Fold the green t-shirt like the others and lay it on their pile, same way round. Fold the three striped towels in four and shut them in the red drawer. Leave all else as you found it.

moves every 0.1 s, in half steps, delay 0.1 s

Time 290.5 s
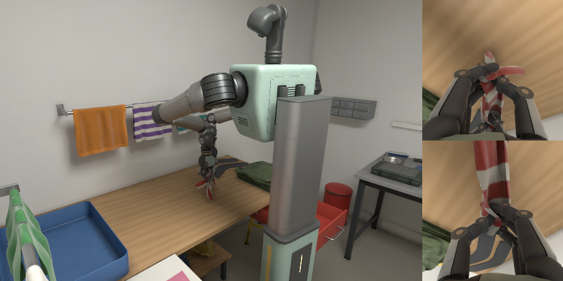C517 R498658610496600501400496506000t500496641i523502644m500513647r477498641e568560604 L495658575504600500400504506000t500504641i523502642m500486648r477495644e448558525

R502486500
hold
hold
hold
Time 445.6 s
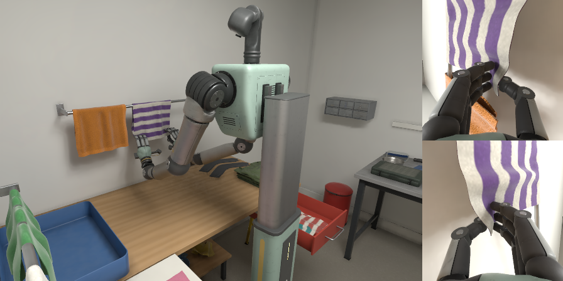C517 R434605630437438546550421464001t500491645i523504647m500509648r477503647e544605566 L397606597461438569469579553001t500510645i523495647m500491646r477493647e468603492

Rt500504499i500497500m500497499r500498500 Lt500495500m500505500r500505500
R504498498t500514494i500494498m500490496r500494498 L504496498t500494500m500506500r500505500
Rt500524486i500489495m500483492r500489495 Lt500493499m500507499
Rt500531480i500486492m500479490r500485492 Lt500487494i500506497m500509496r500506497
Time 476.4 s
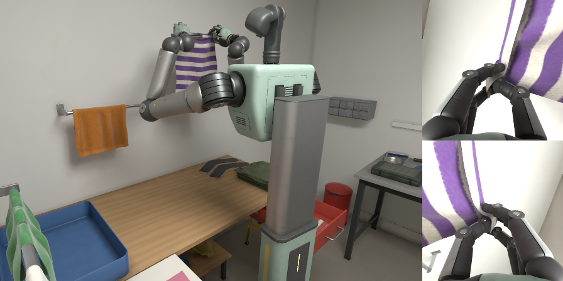C517 R503463620442469575519405476000t500498643i523491642m500511649r477488640e537556579 L459463598477469592493595530000t500498641i523512641m500487651r477510640e436551519

hold
hold
hold
hold
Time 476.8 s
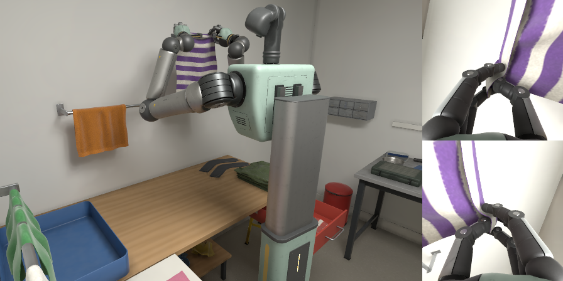C517 R503463620442469575519405476000t500498643i523491642m500511649r477488640e537556579 L459463598477469592493595530000t500498641i523512641m500487651r477510640e436551519

R506500498 L506498498
R508510500504496504500 L504510500500502502500
R510522504506492508500e573572547 L502524504500504502500
R510532506508492508500e599586557 L502530510498504502500
R510538506508490506500e600592533 L504532512496504502500
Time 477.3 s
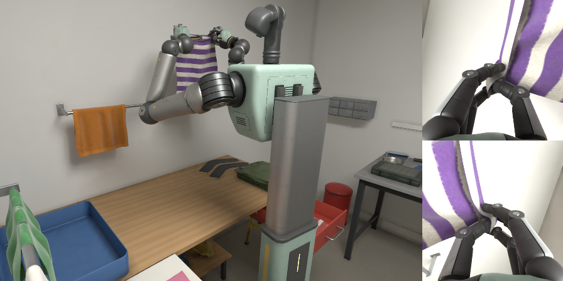C517 R503466620441466573522406474000t500498643i523491642m500511649r477488640e544563583 L459466599479469593493595530000t500498641i523512641m500487651r477510640e437555517

R508542502506490504500e582588503 L502536510496506502500
R506542498504492504500e568574489 L500540506498506502500
R504544496502492502500e562564485 L496542506498506504500
R506548500500492500500e562558483 L496546508498506504500
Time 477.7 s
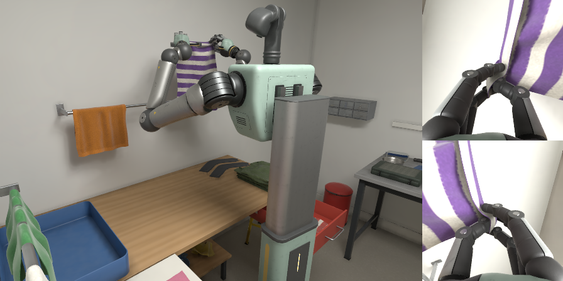C517 R504475622438461568527408472000t500498643i523491642m500511649r477488640e561580586 L459475602483471594493596528000t500498641i523512641m500487651r477510640e437563512

R506552502498494500500e564554485 L498550512496506504500
R508554504498494500500e564546485 L500552516494508504500
R508556506498494500500 L500554516494508504500
R508558504498494500500 L500556516494506504500
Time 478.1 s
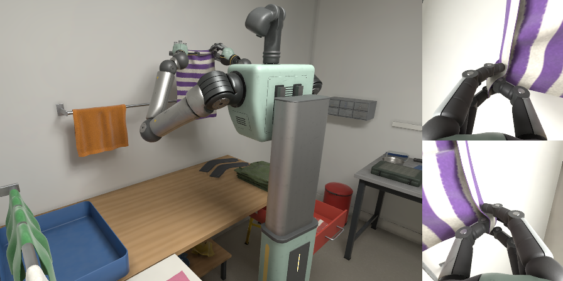C517 R504486622434462565528408474000t500498643i523491642m500511649r477488640e573591582 L458486605489474596491596526000t500498641i523512641m500487651r477510640e439572505

R508560502498494500500 L498558516492506504500
R508562504496494498500 L498560514492506504500
R508564504494494498500 L500564514492506504500
R508566504494494498500 L500566516492504504500i500503498
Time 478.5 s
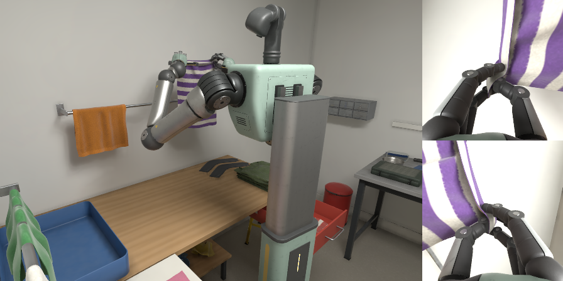C517 R505499624431464563529407478000t500498643i523491642m500511649r477488640e587599578 L458499609494478597489597521000t500498641i523511641m500487651r477510640e442578499

R510566502492494496500 L498566516490504504500
R510566502490494494500 L500566514488504504500
R510568502488494492500 L502568514488504504500
R512568500488494490500 L500566514486502502500
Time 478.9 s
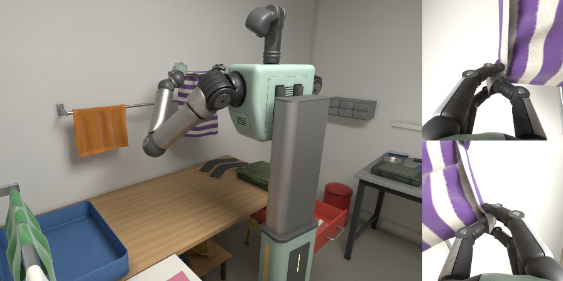C517 R505514625427470562527405485000t500498643i523491642m500511649r477488640e600603573 L458514613499485599487598514000t500498641i523511641m500487651r477510640e444584493

R512568500486494488500 L500566512486500502500
R512568500484494488500 L502568512486500502500
R512566498484496488500 L502566512486500502500
R512566496484498486500 L502566510484500502500
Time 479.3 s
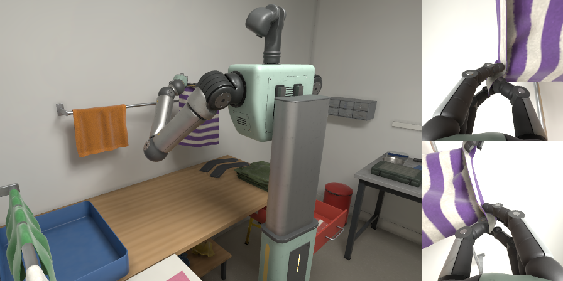C517 R507529625423482561520402496000t500499643i523491643m500511649r477488640e612604571 L459529616500495600486599505000t500498641i523511641m500487651r477510640e446587490

R512564496480500484500 L502566508484498500500
R510562494478500482500 L502564508484498500500
R510560494476500478500 L502562508482498500500
R510560494476500476500e533468552 L504562510480498500500
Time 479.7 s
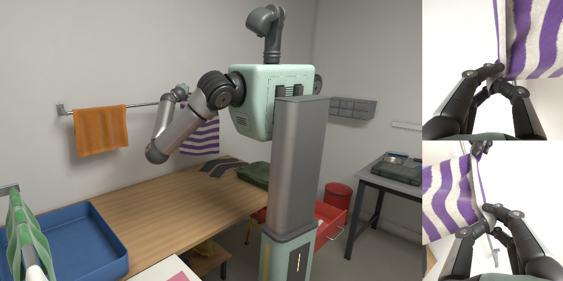C517 R508544624421500562509401511000t500499643i523491642m500511649r477488640e619604570 L460544619500506600485599494000t500498641i523511641m500487651r477510640e448589488

R510558496476500478500 L506560508482496500500
R512558496476500480500 L506558508482496498500
R512556494480502484500 L506554506482496498500
R510556494482504486500 L504550504484496498500
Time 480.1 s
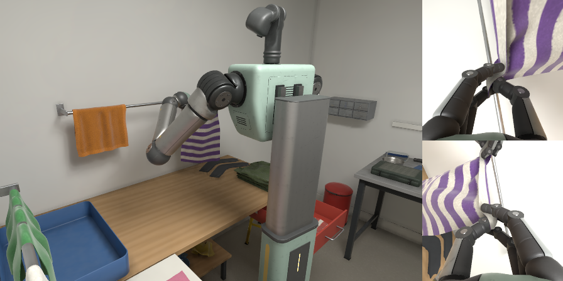C517 R509557624423523560494404529000t500500643i523489641m500512649r477488640e624598580 L461558621498520598486597480000t500498641i523511641m500487651r477510640e449589488

R508554492484506488500 L504550502484496498500
R508548492486508490500e494500502 L504546504484496498500
R508546492488512492500e506500498 L504542504486496500500
R506544492488516494500t500522485e524488510 L504540504486496500500
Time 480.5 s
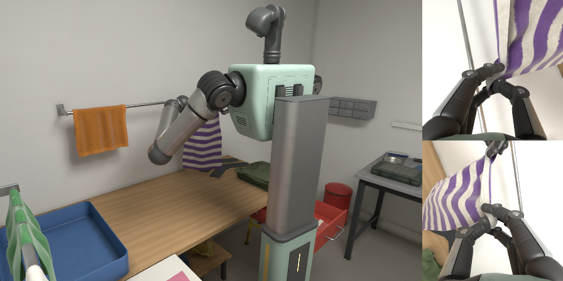C517 R511569622428536560488409540000t500500643i523490642m500512649r477488640e623597581 L462569622496532595488594468000t500498641i523511641m500487651r477510640e450590490

R506540490490516496500e545450553 L504536504486498498500
R506536492492516496500i500499499e545406595 L506532504488498498500
R506532496492516498500e525386606 L506530502488498498500
R506532496494516500500e505390590 L506528502490498498500
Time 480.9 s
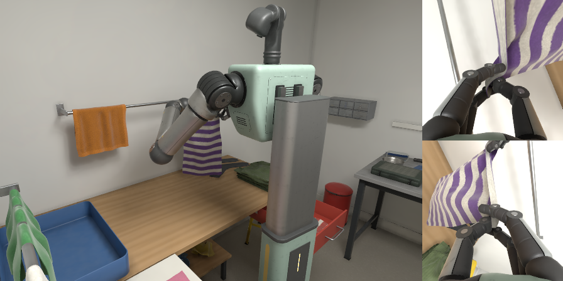C517 R512578621437543565491413548000t500501642i523486639m500513649r477488640e631586592 L463578623494541591490591459000t500497640i523512640m500487651r477510640e451590492

R506524496496512500500e495436550 L502518500494498500500
R502512494e494482512
R500504490e496502496 L500496496500500500500
Re498506494 Lt500483488
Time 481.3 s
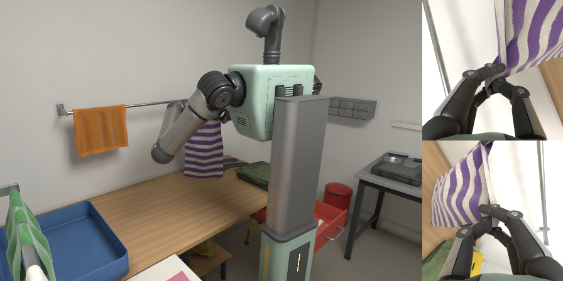C517 R513582622443545569495415552000t500501642i523486639m500513649r477488640e632570605 L463583624493545589491588454000t500497640i523513640m500487651r477510640e452591494

hold
hold
hold
hold
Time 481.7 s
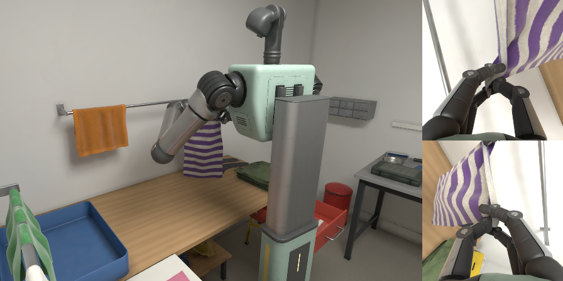C517 R513583621443545568495415552000t500501642i523486639m500513649r477488640e632570605 L464583624494545589491588454000t500497640i523513640m500487651r477510640e452591494

hold
L502498496
hold
hold
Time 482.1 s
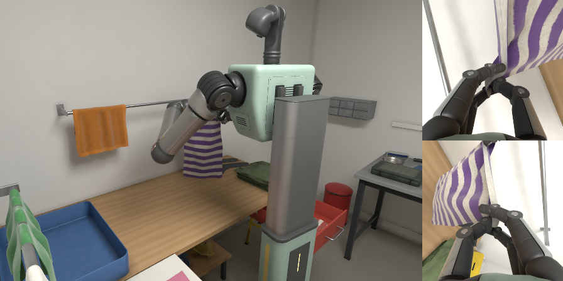C517 R513583621442545568495415552000t500501642i523486639m500513649r477488640e632570605 L464583624494545589491588454000t500497640i523513640m500487651r477510640e452591494

hold
hold
hold
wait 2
R502510496500500498500 L500510496498500500500
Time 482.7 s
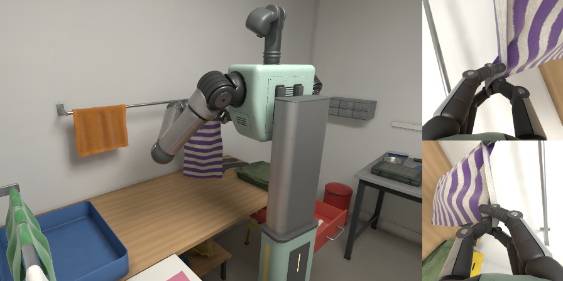C517 R513583621442545568495415552000t500501642i523486639m500513649r477488640e632569605 L464583624494545589491588454000t500497640i523513640m500487651r477510640e452591494

R500524494498500498500 L500522496
R500528494498500498500 L500528494496500500500r500501500
R500528490498500498500 L500530490
R502526484496500498500 L500526484496500500500
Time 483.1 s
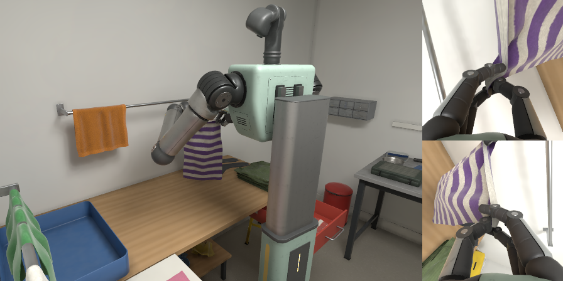C517 R513587621443547568494415553000t500501642i523486639m500513649r477488640e632564608 L464587623494547588491588453000t500497640i523513640m500487651r477510640e452591492

R502522478496500496500 L500520478494500500500m500529487
R502516466494500496500e488530488 L502512470494500498500
R499512458494500496500e482530488 L501510460494500498500t500483489
R499510450494500494500e476526492 L499508450492500500500
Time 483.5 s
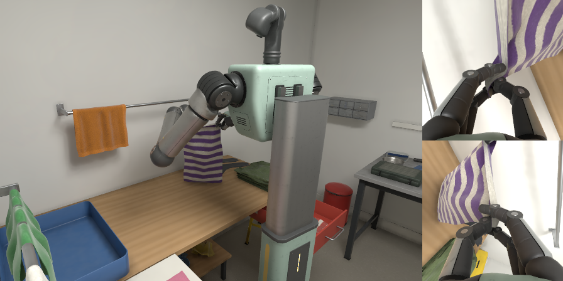C517 R513592617444550566492417556000t500501642i523486639m500513649r477488640e630564609 L463592619494550586491586449000t500497640i523513640m500487651r477511640e452592489

R499512446496500494500e472524494 L497508446492500500500
R497512446494500496500e472524492 L497510448492500500500t500483488r500501500
R497512450494500496500e476526490 L499512452492500500500t500482488
R501514452492500496500e478526488 L499514454492500498500
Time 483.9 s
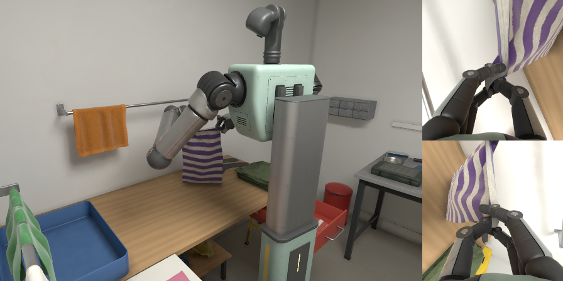C517 R512594606446555564489420559000t500501642i523486639m500513649r477488640e624569608 L463594608494555583491583445000t500496640i523513640m500486651r477511640e450592482

R501514454492500496500e478526488 L501514456492500498500
R499518456494500496500e478526486 L501516458490500498500r500501500
R500518462494500496500e480522488 L500516462492502498500
R500520466494500496500 L500518466492502500500t500481487
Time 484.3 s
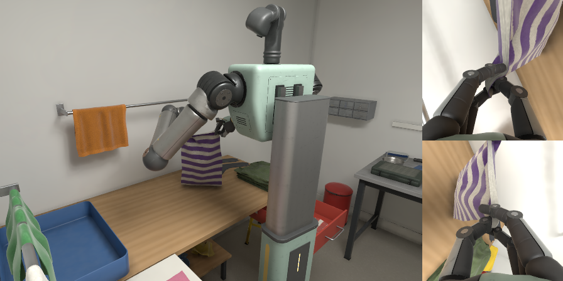C517 R511598596448560561486424564000t500501642i523486639m500513649r477488640e619574606 L462598598494560580492579439000t500497641i523513640m500486651r477512640e448590476

R502522468494500496500 L500520468492500500500
R502520472494500496500 L500520474494500498500
R502520476494500496500 L502520476494500498500m500531486
R502516478496502496500 L504516480494500498500
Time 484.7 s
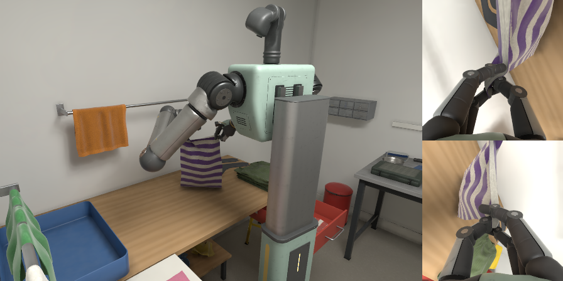C517 R511603590450564558484428567000t500501642i523486639m500513649r477488640e615577605 L461603592495564576493576435000t500496641i523513640m500485651r477512640e446589471

R502516482496502498500 L502514484
R502510490 L500508490498502500500
hold
hold
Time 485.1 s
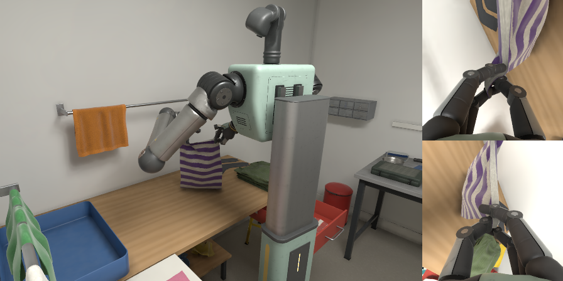C517 R511606586451567556484430569000t500501642i523486639m500513649r477488640e613579603 L461606588496567574493574433000t500496642i523514640m500485651r477512640e446589468

L504498500
hold
hold
hold
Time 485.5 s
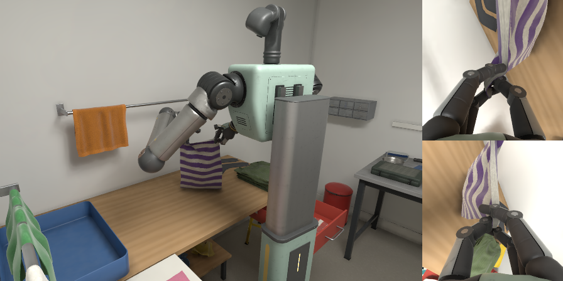C517 R511606586451567556484430569000t500501642i523486639m500513649r477488640e613579603 L462606589496567574493574433000t500495642i523513640m500485651r477512640e446589468

L504498500
hold
hold
hold
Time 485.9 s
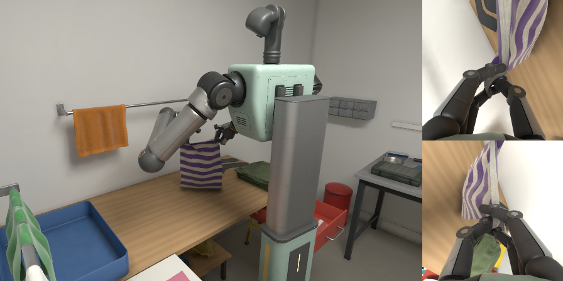C517 R511606586451567556484430569000t500501642i523486639m500513649r477488640e613579603 L462606589496567574493574433000t500496642i523514640m500485651r477512640e446589469

hold
R502510488498500496500 L502510488496500500500
R502524478494498494500 L500522478492500500500
R500534470490498494500 L500532470490500498500
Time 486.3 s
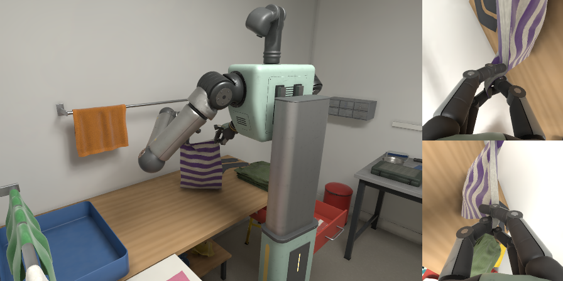C517 R511607585452568556483430570000t500501642i523486639m500513649r477488640e613580603 L462607588496568573493573432000t500495642i523513640m500485651r477512640e446589468

R500538466490500494500 L502536466488502498500
R501544460488500492500 L502542464484502498500
R501548458486500490500 L500546462484502498500
R501552458486500490500 L499550458484502498500
